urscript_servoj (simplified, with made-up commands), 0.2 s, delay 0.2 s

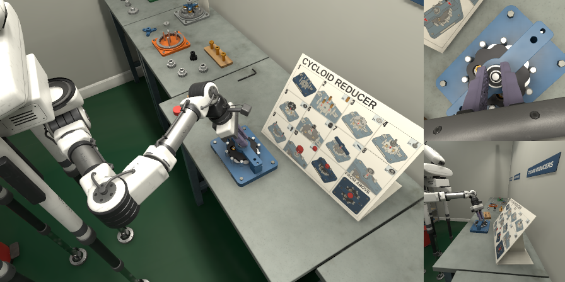R joints 85 95 -84 123 71 -82 -111, 702 -208 86, 42 -23 -88, -49 -87 -1, 18. Torso joints 596. Base. Camera 411 -754 846, 21 60 -77, 90 -42 -9
servoj([1.4775, 1.6572, -1.4615, 2.1418, 1.2465, -1.4281, -1.9321])
rq_move(214)
set_torso([0.596])
set_base([0.000, 0.000, 0.0000])

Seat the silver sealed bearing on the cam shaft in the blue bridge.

servoj([1.4714, 1.6332, -1.5016, 2.1338, 1.2181, -1.4137, -1.9317])
rq_move(216)
set_torso([0.594])
set_base([0.000, 0.000, -0.0001])
